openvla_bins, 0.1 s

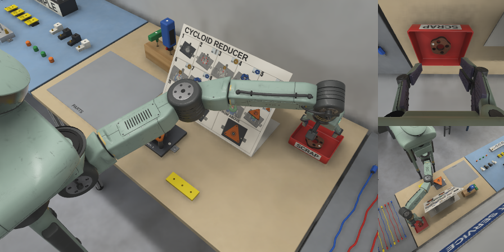R 422 2 944, 32 29 90, -76 -49 43, 81. Base. Camera 831, -2 -64 -77

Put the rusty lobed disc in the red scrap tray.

123 129 119 128 128 128 191 128 128 128
